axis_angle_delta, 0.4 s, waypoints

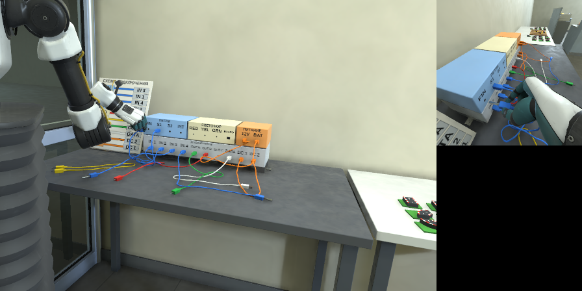R 437 -492 149, 45 -38 -81, -65 -76 0, 3, tips 16 34 124, 16 58 125, 6 45 63, -10 43 56, -22 41 51. Base. Camera -870 -237 395, 88 -42 -23, -42 -91 6

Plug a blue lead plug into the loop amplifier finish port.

position: 0.3 -0.3 -0.2; rotation: -0.55 -0.46 -0.70 1.6; gripper: 0.0; thumb: 0.4 2.7 -1.2; index: 0.6 -2.7 -1.3; middle: 0.0 0.0 0.0; ring: 0.0 0.0 0.0; little: 0.0 0.0 0.0
base: 0.0 0.0 0.0
